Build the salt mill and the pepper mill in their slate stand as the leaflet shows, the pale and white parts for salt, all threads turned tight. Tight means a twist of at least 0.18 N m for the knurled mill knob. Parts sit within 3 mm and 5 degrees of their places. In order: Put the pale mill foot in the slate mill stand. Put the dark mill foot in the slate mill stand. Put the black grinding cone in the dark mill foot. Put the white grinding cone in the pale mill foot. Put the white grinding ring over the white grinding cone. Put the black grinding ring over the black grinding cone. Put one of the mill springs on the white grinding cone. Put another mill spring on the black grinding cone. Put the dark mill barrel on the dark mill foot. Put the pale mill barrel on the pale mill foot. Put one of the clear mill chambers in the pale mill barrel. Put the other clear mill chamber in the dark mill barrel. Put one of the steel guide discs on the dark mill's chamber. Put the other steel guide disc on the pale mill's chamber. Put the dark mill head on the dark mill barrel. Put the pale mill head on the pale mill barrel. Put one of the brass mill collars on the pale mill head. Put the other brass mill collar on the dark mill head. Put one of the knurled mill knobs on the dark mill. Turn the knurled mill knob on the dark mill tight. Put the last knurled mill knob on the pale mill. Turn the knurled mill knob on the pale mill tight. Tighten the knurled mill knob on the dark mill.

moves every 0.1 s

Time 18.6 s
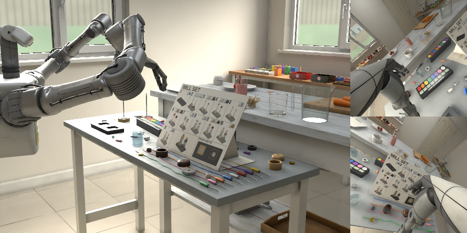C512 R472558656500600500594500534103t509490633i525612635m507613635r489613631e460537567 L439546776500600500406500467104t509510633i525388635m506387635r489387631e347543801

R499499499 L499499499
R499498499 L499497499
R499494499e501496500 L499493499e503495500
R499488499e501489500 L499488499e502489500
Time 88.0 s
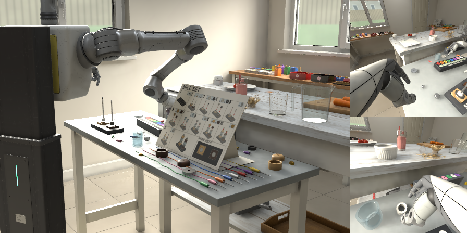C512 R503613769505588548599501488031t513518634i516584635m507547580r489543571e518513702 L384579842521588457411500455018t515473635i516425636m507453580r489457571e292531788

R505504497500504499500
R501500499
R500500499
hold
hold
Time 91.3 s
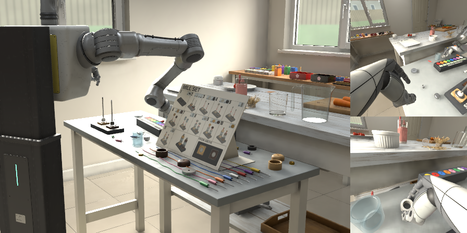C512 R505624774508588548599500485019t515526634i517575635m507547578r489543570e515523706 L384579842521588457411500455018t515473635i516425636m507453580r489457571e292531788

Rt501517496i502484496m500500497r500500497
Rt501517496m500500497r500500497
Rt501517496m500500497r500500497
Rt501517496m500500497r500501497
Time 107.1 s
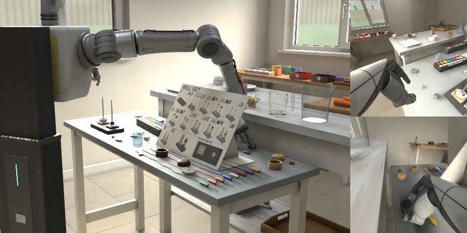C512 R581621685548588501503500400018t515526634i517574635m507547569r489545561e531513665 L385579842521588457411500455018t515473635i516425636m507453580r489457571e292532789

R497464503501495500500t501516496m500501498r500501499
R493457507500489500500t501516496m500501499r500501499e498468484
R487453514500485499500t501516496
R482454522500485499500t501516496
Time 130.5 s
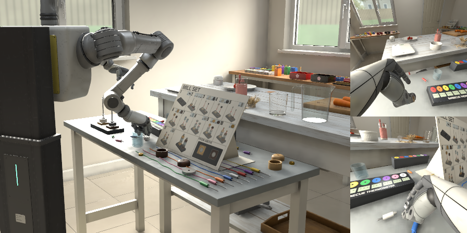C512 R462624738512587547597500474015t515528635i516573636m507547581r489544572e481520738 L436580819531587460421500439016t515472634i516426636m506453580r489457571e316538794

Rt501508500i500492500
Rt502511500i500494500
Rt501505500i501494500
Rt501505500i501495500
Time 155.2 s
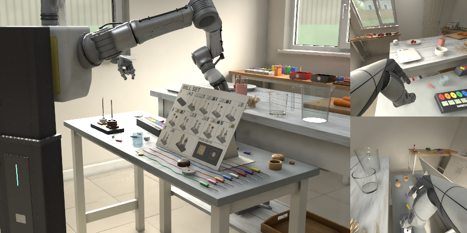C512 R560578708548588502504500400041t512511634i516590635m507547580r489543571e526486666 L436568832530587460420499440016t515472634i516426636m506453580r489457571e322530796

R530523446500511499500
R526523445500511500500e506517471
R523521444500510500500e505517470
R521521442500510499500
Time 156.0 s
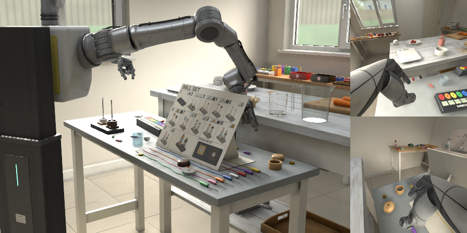C512 R581598659546588486471500404041t512511634i516590635m507547580r489543571e529497642 L436568832530587460420499440016t515472634i516426636m506453580r489457571e322530796

R515521441501513500500
R513522441500514500500
R512521445500515500500
R509518458500515500500
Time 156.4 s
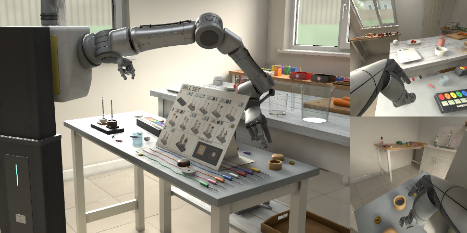C512 R587607637543588478455500411041t512511634i516590635m507547580r489543571e529504638 L436568832530587460420499440016t515472634i516426636m506453580r489457571e322530796

R505514472500513500500
R502508485500509500500
R500503493
R498500498500502500500
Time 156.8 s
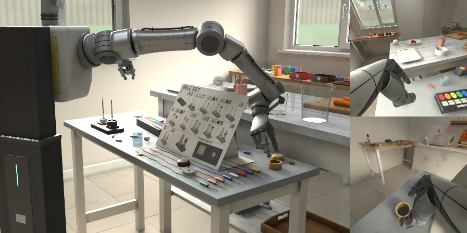C512 R589612626538588472441500420041t512511634i516590635m507547580r489543571e530509639 L436568832530587460420499440016t515472634i516426636m506453580r489457571e322530796

R498499499
hold
hold
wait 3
R498498500 L497499500
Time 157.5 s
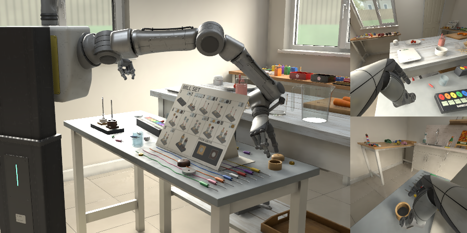C512 R589613626538588471440500420041t512511634i516590635m507547580r489543571e530510639 L436568832530587460420499440016t515472634i516426636m506453580r489457571e322530796

R497498501 L496499501
hold
hold
R499498499
hold
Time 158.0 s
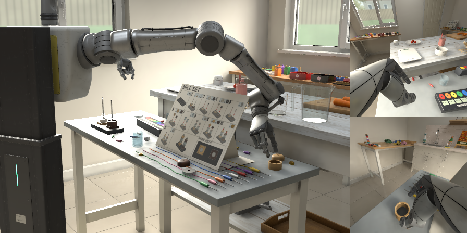C512 R589613627538588471440500420041t512511634i516590635m507547580r489543571e530509639 L435568833530587460420499440016t515472634i516426636m506453580r489457571e321530796

R501502497
R505508495
R506514494 L499499499
R504517495
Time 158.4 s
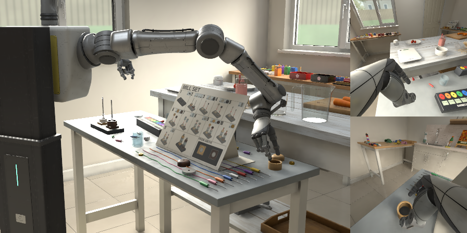C512 R591616625538588471440499420041t512511634i516590635m507547580r489543571e531513641 L435568833530587460420499440016t515472634i516426636m506453580r489457571e321530796

R502517497
R500514499
R498509500
hold
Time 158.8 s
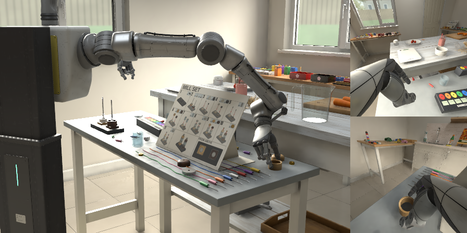C512 R591623624538588471440500420041t512511634i516590635m507547580r489543571e531519643 L436568832530587460420499440016t515472634i516426636m506453580r489457571e321530796

hold
Rt500498500
Rt500501500i500496500
Rt501505500i500493500
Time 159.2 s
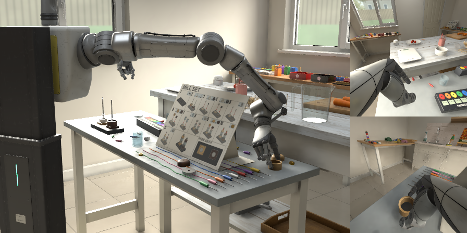C512 R591623624538588471440500420040t512511634i517588635m507547580r489543571e531519643 L436568832530587460420499440016t515472634i516426636m506453580r489457571e321530796

Rt502508500i500490500
Rt502509500i500495500
Rt501508500i500495500
Rt499499500i500496500
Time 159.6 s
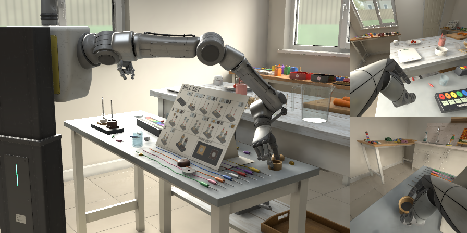C512 R591623624538588471440500420029t513519634i516582636m507547580r489543571e531519643 L436568832530587460420499440016t515472634i516426636m506453580r489457571e321530796

Rt499506499i501486498m500500497r500501497
Rt500515497i502480495r500500497
Rt501520496i502481495m500500496r500500497
Rt502524495i503479495m500500497r500500497
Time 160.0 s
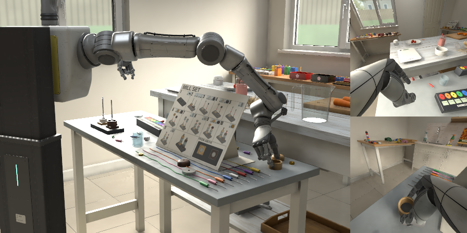C512 R591623624538588471440500420028t513517634i517577635m507547577r489543568e531519643 L436568832530587460420499440016t515472634i516426636m506453580r489457571e321530796

Rt502524495i502480495m500500497r500500497
Rt502523496i502479495m500500497r500500497
Rt501522496m500500497r500501497
R499492500t502522496m500500497r500501497
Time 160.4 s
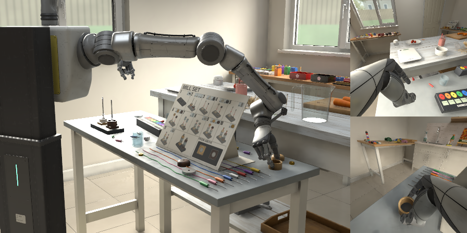C512 R591623624538588471440500420028t513518634i516578635m507547572r489544564e531519643 L436568832530587460420499440016t515472634i516426636m506453580r489457571e321530796

R499481500t502522496m500500497r500501497
R497470505500496500500t502522496m500500497
R494462515501490500500t502522496m500501497r500501498
R489463531500486500500t502522496
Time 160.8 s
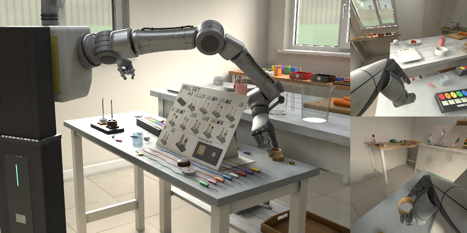C512 R590610629540588476448500415028t513518634i516578635m507548569r489545561e530508638 L436568832530587460420499440016t515472634i516426636m506453580r489457571e321530796

R485469547500484499500t501522496r500502499
R483476558500484500500t501522496
R481482562500485500500t501522496
R479487563499486500500t501522496
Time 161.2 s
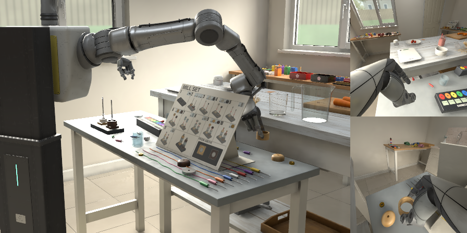C512 R583601654545588486469501405028t513518634i516578635m507548568r489547560e529500638 L436568833530587460420499440016t515472634i516426636m506453580r489457571e322530796

R478490562499487500500t501522496
R476492563500487500500t501522496e503498534
R475493562500488500500t501522496
R473493562500488500500t501522496
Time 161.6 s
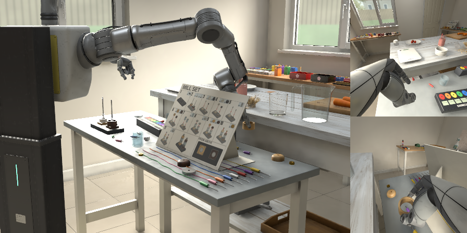C512 R574598681547588494487500401028t513518634i516578635m507548568r489547560e530498650 L436568833530587460420499440016t515472634i516426636m506453580r489457571e321530796

R472494560500488500500t501522496
R471494559500488500500t501522496
R468495558500488500500t501522496
R465494557501487500500t501522496e494501543
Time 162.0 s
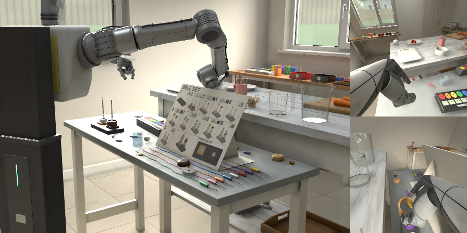C512 R561596706548588502505500400028t513518634i516578635m507548568r489547560e529499665 L436568832529587460420499440016t515472634i516426636m506453580r489457571e321530796

R463494555501487500500t501522496e491498544
R460493552500488500500t501522496e490500542
R457493550500488500500t501522496e488502543
R453493547500487500500t501522496
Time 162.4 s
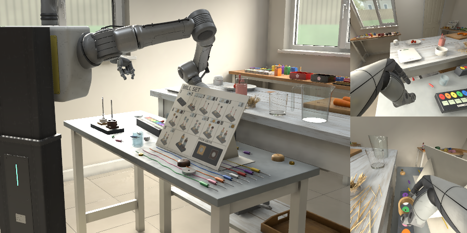C512 R544594729547588511523500403028t513518634i516578635m507548568r489547560e525498683 L436568833530587460420499440016t515472634i516426636m506453580r489457571e321530796

R450493544500487500500t501522496
R448492541501487500500t501522496
R446492537501487500500t501522496
R443491534500487501500t501522496
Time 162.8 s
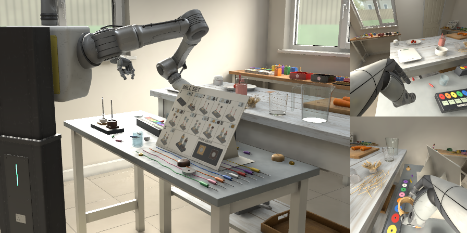C512 R522591747544588520541500409028t513518634i516578635m507548568r489547560e518498698 L436568833530587460420499440016t515472634i516426636m506453580r489457571e321530796

R441491531500487501500t501522496
R439491528500487500500t501522496e473498539
R438491524500487500500t501522496e470496538
R437491521500487500500t501522496
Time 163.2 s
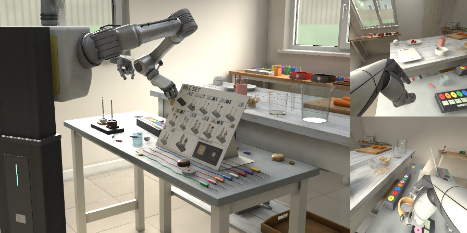C512 R496587759539588527558500418028t513518634i516578635m507548568r489547560e507496714 L435569833530587460420499440016t515472634i516426636m506453580r489457571e321530796

R437491520500488500500t501522496
R436491518500488501500t501522496e463495534
R436490516500488501500t501522496e455487534
R436490514500487500500t501522496e454488531
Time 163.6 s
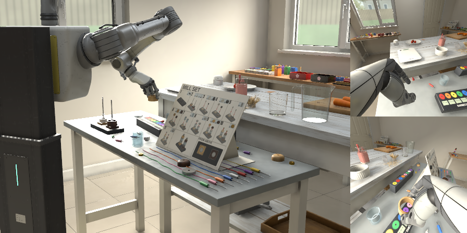C512 R469583767533588534572500430028t513518634i516578635m507548568r489547560e491493729 L435568833530587460420499440016t515472634i516426636m506453580r489457571e321530796

R436490513500487500500t501522496e454495528
R436491512500487501500t501522496e448489525
R436491512501486501500t500522496e445487522
R435491510501485501500t500522496e448492518
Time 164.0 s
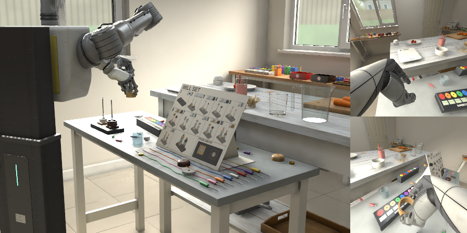C512 R441580773526588540584500446028t513518634i516578635m507548568r489547560e469488740 L435568833530587460420499440016t515472634i516426636m506453580r489457571e321530796

R435491509500484501500t500522496
R437492508500483500500t500522496
R438494508500481500500t500522496
R448496506500480501500t500522496
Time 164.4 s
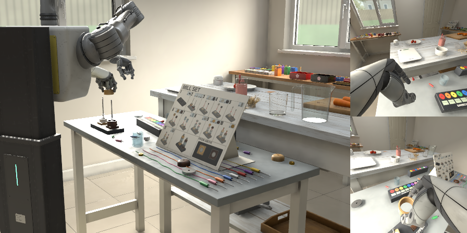C512 R414577777515588545595499469028t513518634i516578635m507548568r489547560e448487745 L435568833530587460420499440016t515472634i516426636m506453580r489457571e321530796

R464499503501481501500t500522496
R481501500501485501500t500522496
R493500500500491501500t500522496
R498499500t500522496
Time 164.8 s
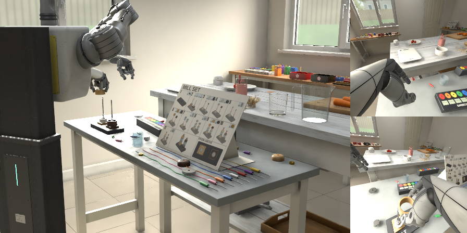C512 R406577778506588547599500487028t513518634i516578635m507548568r489547560e442486745 L435568833530587460420499440016t515472634i516426636m506453580r489457571e322530796

Rt500522496
Rt500522496i503479495
Rt500522496
Rt500521496
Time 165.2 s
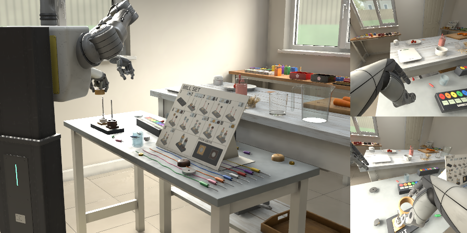C512 R405578778506588547599500487028t513518634i517577635m507548568r489547560e442486745 L435568833530587460420499440016t515472634i516426636m506453580r489457571e321530796

Rt500522496
Rt500522496
Rt500522496
Rt500522496
Rt500522496
Rt500522496
R501500497t500522496
R502500497t500522496
Rt500521496
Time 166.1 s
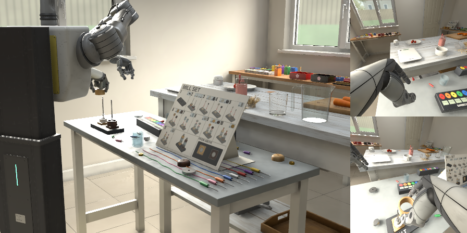C512 R406578778506588547599500487028t513518634i517578635m507548568r489547560e442486745 L435568833530587460420499440016t515472634i516426636m506453580r489457571e321530796

Rt501521496
Rt501522496
Rt501522496
R502500506t501522496
R504501514t501522496
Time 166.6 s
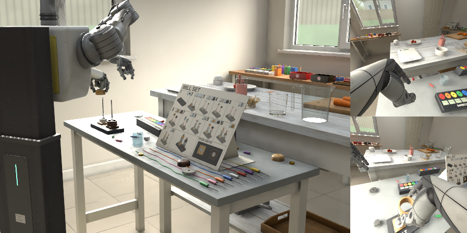C512 R406578780506588547599500487028t513518634i517578635m507548568r489547560e442486745 L435568833530587460420499440016t515472634i516426636m506453580r489457571e321530796

R504505516t501522496
R504508514t501521496
R502509508t501521496
R501509501t501521496
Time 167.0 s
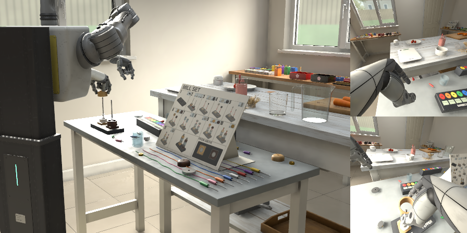C512 R407582786506588547599500486028t513518634i517577635m507548568r489547560e443489746 L435568833530587460420499440016t515472634i516426636m506453580r489457571e321530796

R500510498t501522496
R500511498501499500500t501522496
R500518498t501522496
R501526498t501522496
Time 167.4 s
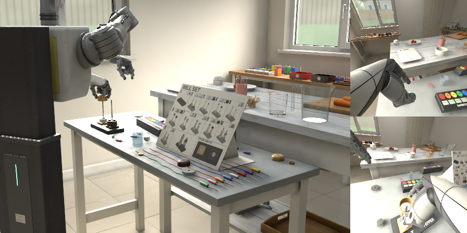C512 R407589785506588547599500487028t513518634i517577635m507548568r489547560e441493747 L435568833530587460420499440016t515472634i516426636m506453580r489457571e321530796

R501532498t501521496
R500534498t501521496
R500535498t501521496
R501534498t501522496
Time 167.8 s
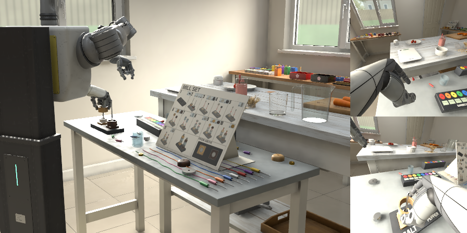C512 R407602785506588547599500487028t513518634i517577635m507548568r489547560e439504749 L435568833530587460420499440016t515472634i516426636m506453580r489457571e321530796

R500528498t501522496
R500520498t501522496
R500513499t501522496
R501510499t501521496
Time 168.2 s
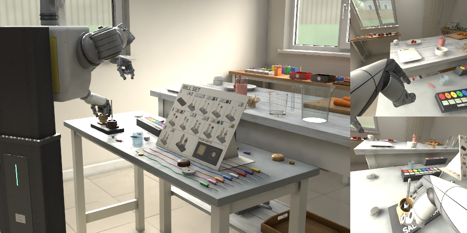C512 R407612785506588547599500487028t513518634i517577635m507548568r489547560e437512750 L435568833530587460420499440016t515472634i516426636m506453580r489457571e321530796

R501509499t501521496
R501509499t501521496
R501506499t502522496
Rt502522496
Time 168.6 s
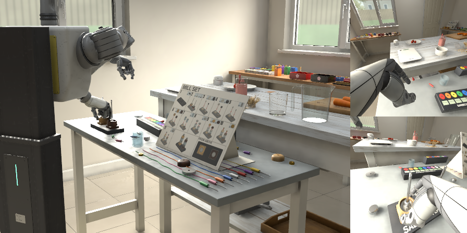C512 R407615785506588547599500487028t513518634i517577635m507548568r489547560e436515750 L435568833530587460420499440016t515472634i516426636m506453580r489457571e321530796

Rt502522496
R500499499t502521496
Rt502521496
Rt502521496
Rt501517497i501483496
Rt500507499i500494499
Rt500499500i501500500
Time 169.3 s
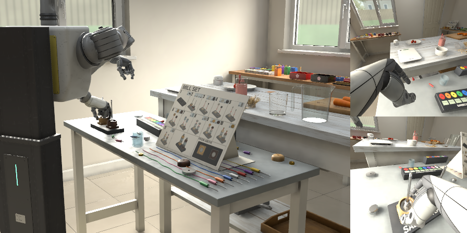C512 R407615785506588547599500487030t513517634i517578635m507548568r489547560e436515750 L435568833530587460420499440016t515472634i516426636m506453580r489457571e321530796

Ri501501500
hold
Rt500499500i500501500
Rt500498500i500502500
Rt499494500i499508500m500499503r500499503
Rt499494500i499510500m500499506r500499505
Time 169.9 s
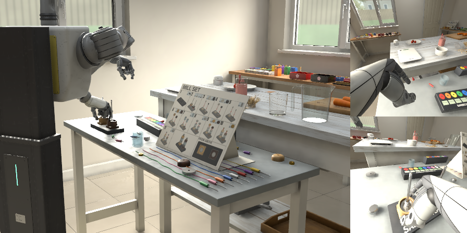C512 R407615785506588547599500487034t513515634i518581636m507548568r489547560e436515750 L435568833530587460420499440016t515472634i516426636m506453580r489457571e321530796

Rt499497500m500500506r500499506
Rt500501500m500500507r500499506
Rm500500506r500498505
R500498498t500501500r500498504
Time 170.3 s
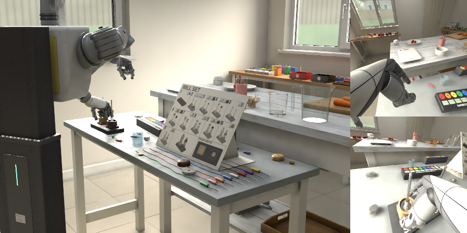C512 R407615785506588547599500487041t512511634i517590636m507547578r489545569e436515750 L435568833530587460420499440016t515472634i516426636m506453580r489457571e321530796

R500490494
R499481490m500500501
R496471487
R493463485499499500500
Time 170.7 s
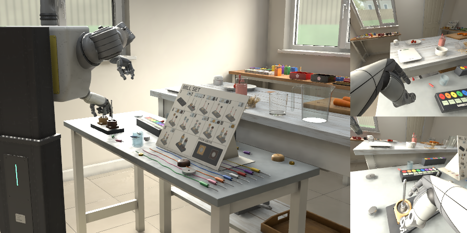C512 R407610783506588547599500487041t512511634i517590636m507547580r489544571e437509750 L435568833530587460420499440016t515472634i516426636m506453580r489457571e321530796

R492456487498498500500
R493453490496497500500
R505457494495495500500
R520464497493493500500
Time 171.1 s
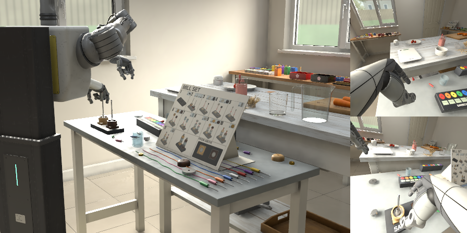C512 R404592778504590544600500491041t512511634i517590636m507547580r489544571e441494748 L435568833530587460420499440016t515472634i516426636m506453580r489457571e322530796

R534471494493492500500
R541474487493492500500
R542477481493492500500
R540479480494493500500
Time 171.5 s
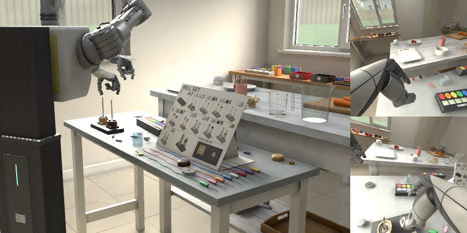C512 R420579773498594534600500505041t512511634i517590636m507547580r489544571e459482741 L435568833530587460420499440016t515472634i516426636m506453580r489457571e322530796

R533484483495495499500
R524489488495496499500
R513494494
R505497498499499500500
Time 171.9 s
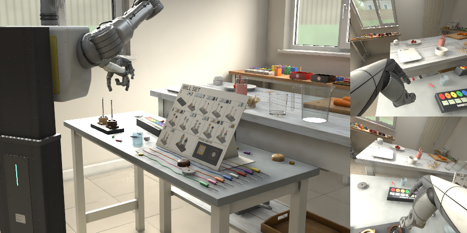C512 R430574768496596528599501511041t512511634i517590636m507547580r489544571e471476734 L435568833530587460420499440016t515472634i516426636m506453580r489457571e321530796

hold
hold
hold
Rt500498500i500503500m499500503
Rt499492501i503510501m499502521
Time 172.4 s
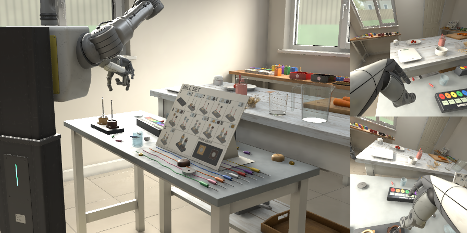C512 R430574768496596528599501511041t512511634i517591636m507547581r489544571e471476734 L435568833530587460420499440016t515472634i516426636m506453580r489457571e321530796

Rt497485500i506515500m498524544
Rt497483499i506514500m500551548
Rt498487498i506509499m501559529
Ri504506499m502535509
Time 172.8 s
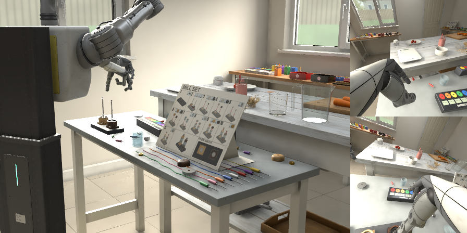C512 R430574768496596528599500511093t509492633i524609636m506594635r489544571e471476734 L435568833530587460420499440016t515472634i516426636m506453580r489457571e321530796

Ri502503499m501518500
Rt500499500
Rm500505500
R501499499t501505501i500501500m500498500
